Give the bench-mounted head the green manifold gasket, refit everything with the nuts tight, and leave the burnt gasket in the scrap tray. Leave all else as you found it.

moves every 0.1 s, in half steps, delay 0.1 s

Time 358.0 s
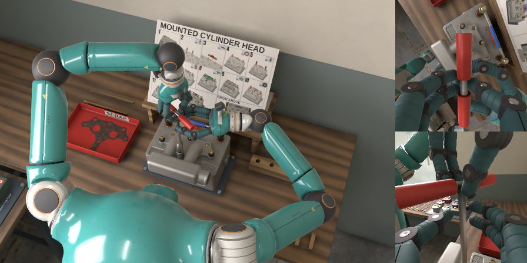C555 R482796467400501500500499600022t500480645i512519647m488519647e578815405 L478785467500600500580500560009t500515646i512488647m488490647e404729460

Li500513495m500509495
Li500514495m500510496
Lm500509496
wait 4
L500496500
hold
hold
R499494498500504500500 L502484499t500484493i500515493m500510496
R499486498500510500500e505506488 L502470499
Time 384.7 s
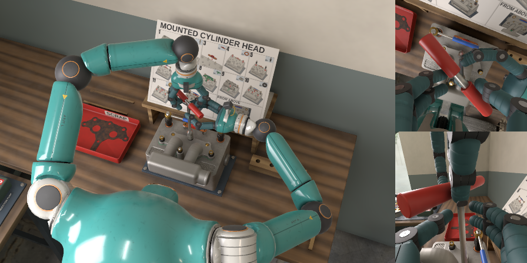C555 R490808487406500533533500594022t500480646i512519647m488519646e576823401 L487797486500600500596500471037t500528645i512473646m488474647e414743468

L495500504501620502500t500499500e496516507
L495500505501622502500i500501500
L498500507498622501500
L500502506498622501500
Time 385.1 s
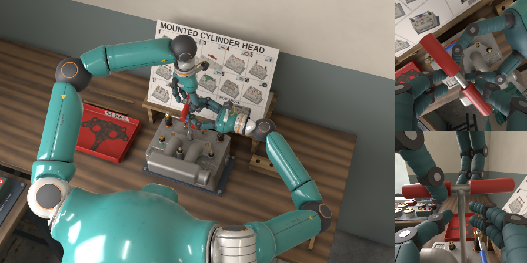C555 R490807487406500533533500594022t500480646i512519647m488519646e576822401 L486797486500600500537500407037t500528645i512473646m488474647e413747470

L502500506500620500500
L502498506500622500500i500502500e504512505
L504500505500622500500
L503500503501622502500
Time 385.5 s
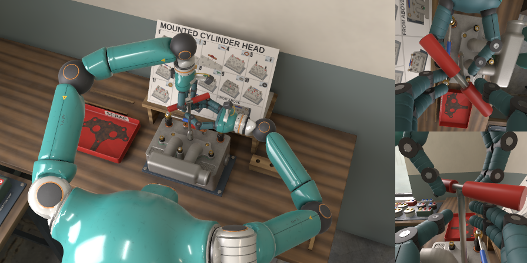C555 R490808487406500533533500594022t500480646i512519647m488519646e576823401 L486797488500600500451500413037t500527645i512473647m488474647e414751471

L505498503501604502500
L500498500500522500500i500501500
L498494499499432498500
L495480495500388500500e495470489
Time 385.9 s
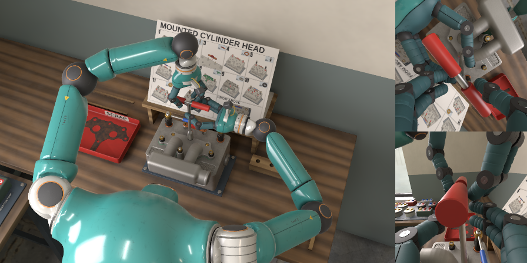C555 R490808487406500533533500594022t500480646i512519647m488519646e576823401 L486797488500600500420500440036t500527645i512474647m488474647e414752472

L496466495500378500500i500499500
L498468494502378499500
L500482494500380500500
L500492494500380500500
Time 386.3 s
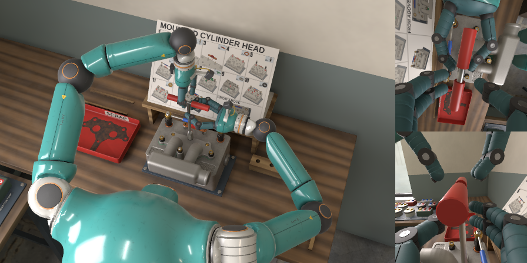C555 R490808487406500533533500594022t500480646i512519647m488519646e576823401 L486791487500600500509500400036t500527645i512474647m488474647e414745469

L503498495500380500500e499476488
L503500495500378500500
L505498495500378500500
L505500496502378499500
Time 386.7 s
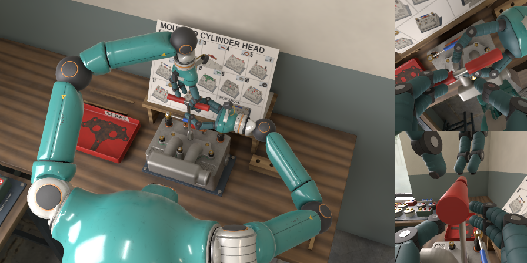C555 R490808487406500533533500594022t500480646i512519647m488519646e576823401 L486791486500600500576500436036t500527645i512474647m488474647e415740467

L506500498502380499500
L506500498499380498500e506476486
L506500500499378498500
L505500503500380500500
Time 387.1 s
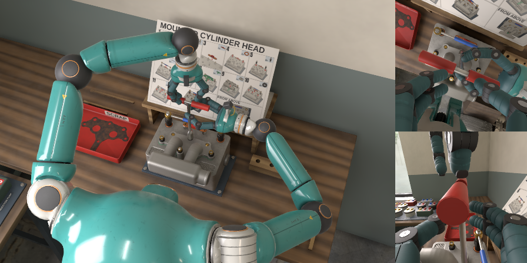C555 R490808487406500533533500594022t500480646i512519647m488519646e576823401 L487791486500600500598500520036t500527645i512474647m488474647e416736464

L505500503500386500500
L502500501500430500500
L501500502500474500500
L500500500
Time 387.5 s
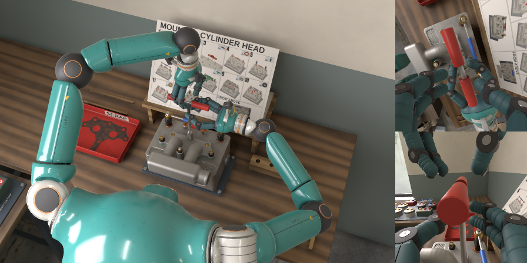C555 R490808487406500533533500594022t500480646i512519647m488519646e576823401 L488791486500600500566500575036t500527645i512474647m488474647e417734462

hold
L500504500
L500526500
L500546500500508500500
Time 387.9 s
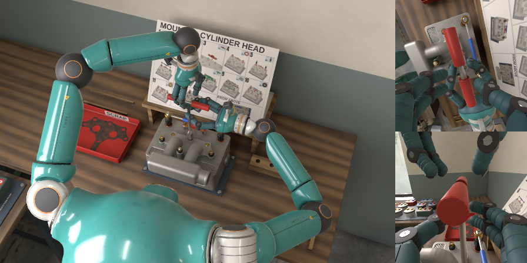C555 R490807487406500533533500594022t500480646i512519647m488519646e576823401 L488793486500600500566500575036t500527645i512474647m488474647e417734463

L498536499500550500500e495514510
L495512497500596500500
L495498497500616500500
L494502500500620500500
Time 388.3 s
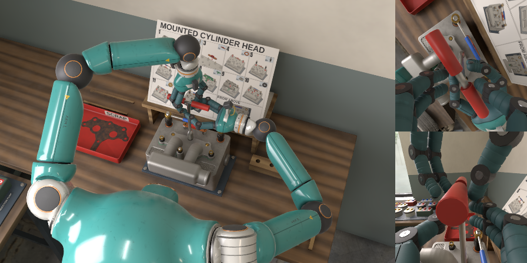C555 R490807487406500533533500594022t500480646i512519647m488519646e576823401 L488797486500600500593500537036t500527645i512473647m488474647e415738465

L494500502500622500500
L494500502500620500500i500501500
L494500502500622500500e495516510
L495500504500620500500
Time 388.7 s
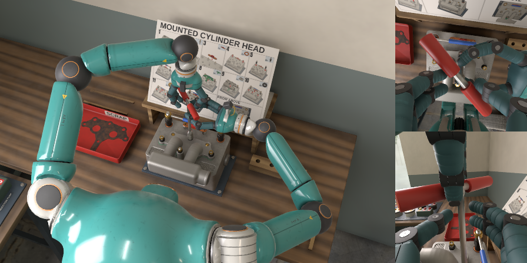C555 R490808487406500533533500594022t500480646i512519647m488519646e576823401 L486797486500600500587500451037t500527645i512473647m488474647e413743468

L497500505501620502500
L497500505501620502500
L500500506500622500500
L500500506500622500500i500502500e502514506
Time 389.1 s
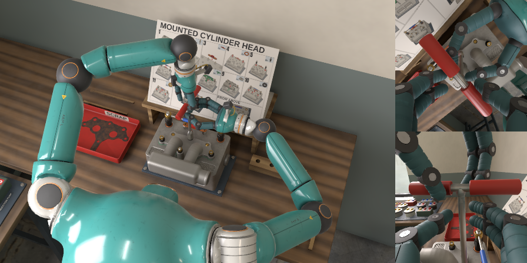C555 R490808487406500533533500594022t500480646i512519647m488519646e576823401 L486797487500600500516500401037t500527645i512473647m488474647e413748470

L502500506500620500500
L504500505500622500500t500501500
L505502505499622502500i500502499
L505500503501604502500
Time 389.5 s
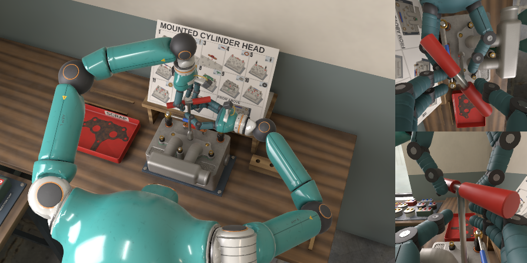C555 R490808487406500533533500594022t500480646i512519647m488519646e576823401 L486797488500600500433500426037t500528645i512474647m488474647e414751472

L500498500500522500500t500499500
L497492497500432500500e494482493
L495478495500388500500i500499500e497468488
L496466495500380500500e498466486
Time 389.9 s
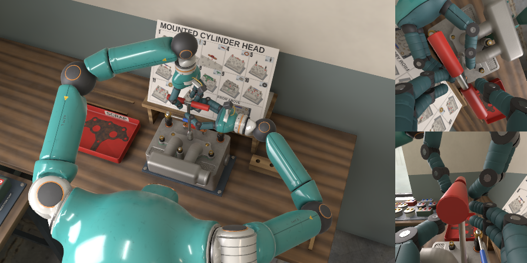C555 R490808487406500533533500594022t500480646i512519647m488519646e576823401 L486796488500600500435500424036t500527645i512475646m488474647e414749471

L498470494500378500500e498468486
L500482494500378500500
L500492494502378499500
L503496495502380499500
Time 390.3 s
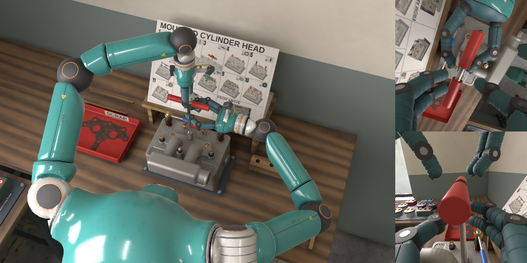C555 R490808487406500533533500594022t500480646i512519647m488519646e576823401 L486791487500600500520500402036t500527645i512474646m488474647e414743468

L503498495500380500500
L505500495499378498500e502476487
L505500496500380500500
L506500498500380500500
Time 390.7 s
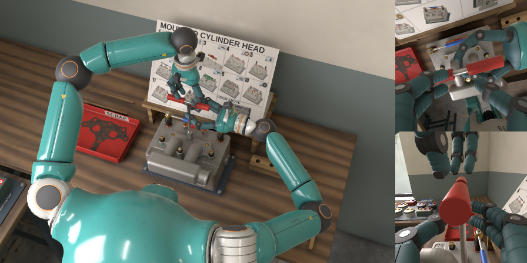C555 R490807487406500533533500594022t500480646i512519647m488519646e576822401 L486791486500600500589500454036t500527645i512474646m488474647e415738465

L506502500500378500500
L506500500502378499500
L505498503502378499500e510474483
L505504503499386498500
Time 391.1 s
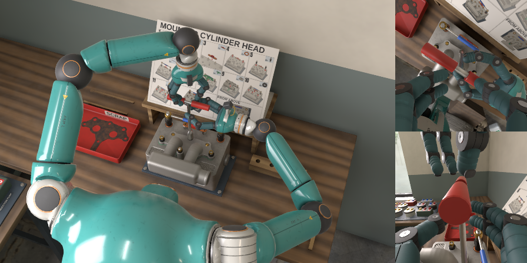C555 R490808487406500533533500594022t500480646i512519647m488519646e576823401 L488791486500600500591500541036t500527645i512474646m488474647e417734463

L502526501499430498500
L500544500500482500500
L498536501501546502500
L498512499500596500500
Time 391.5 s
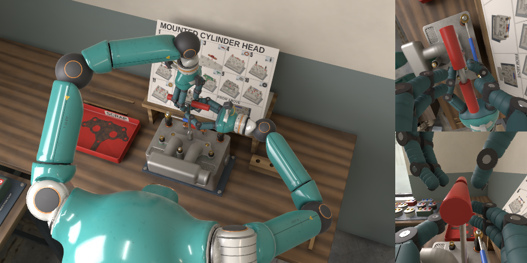C555 R490808487406500533533500594022t500480646i512519647m488519646e576823401 L488797486500600500571500571036t500527645i512474646m488474647e417736464

L495500497500616500500e491518513
L493500498500620500500
L494500500500622500500
L492502502500620500500
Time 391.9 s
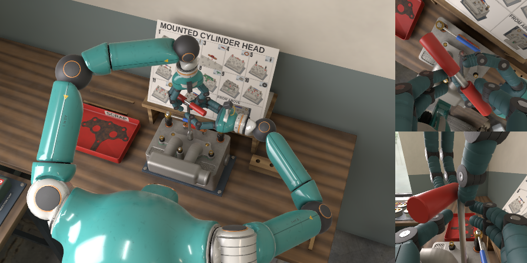C555 R490807487406500533533500594022t500480646i512519647m488519646e576823401 L487797485500600500600500493036t500527646i512474646m488474647e414741467

L495500504500620500500i500500501e495518510
L495500504501622502500
L497498503501622502500
L497502505498620501500i500501500
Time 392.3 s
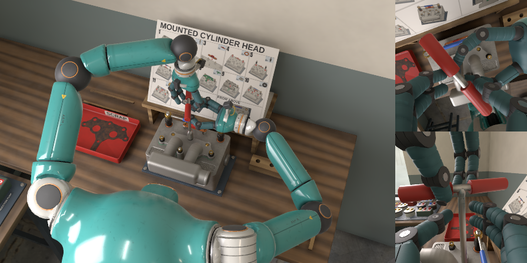C555 R490807487406500533533500594022t500480646i512519647m488519646e576822401 L486797486500600500557500418037t500527646i512473647m488474647e413745469

L500500506498622501500
L500500506500622500500i500502499e502514506
L502500506500622500500
L504500505500622500500
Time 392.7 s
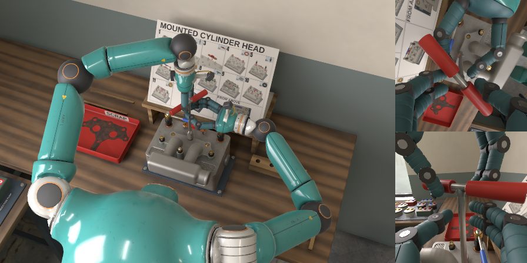C555 R490808487406500533533500594022t500480646i512519647m488519646e576822401 L486797487500600500471500404037t500527646i512473647m488474647e413749471

L505500505500620500500i500502499
L504500505500614500500
L502500501500572500500
L502500499501526502500
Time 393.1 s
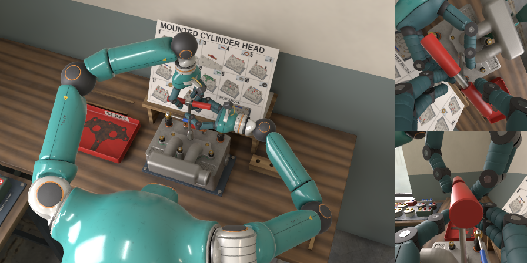C555 R490808487406500533533500594022t500480646i512519647m488519646e576822401 L486797488500600500410500457036t500528646i512474646m488474647e415753472

Li500501500
L500500500500500500500
hold
L500500500500492500500
